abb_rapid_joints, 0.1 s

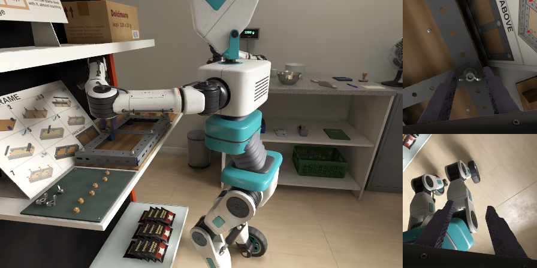R joints 100 81 -73 131 -52 111 -91, 231 -294 107, -26 14 -96, -49 -87 0, 56. L joints 93 49 -78 88 92 -104 138, 504 290 65, 0 0 -100, 99 14 0, 47. Torso joints 314. Base. Camera -322 892 435, 47 -79 -40, -86 -51 -1
T_ROB_R: MoveAbsJ [99.7,81.1,-72.5,130.9,-52.3,110.6,-91.1], vmax, fine, tool0;
T_ROB_R: g_MoveTo 56.2;
T_ROB_L: MoveAbsJ [93.0,48.8,-77.9,88.3,91.6,-104.5,138.2], vmax, fine, tool0;
T_ROB_L: g_MoveTo 47.2;
Set_torso [314.3];
Set_base [0.0,0.0,0.0];

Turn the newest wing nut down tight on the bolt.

T_ROB_R: MoveAbsJ [99.7,81.2,-72.6,130.9,-52.3,110.5,-91.2], vmax, fine, tool0;
T_ROB_L: MoveAbsJ [93.1,48.8,-78.1,88.4,91.7,-104.3,160.4], vmax, fine, tool0;
T_ROB_L: g_MoveTo 7.2;
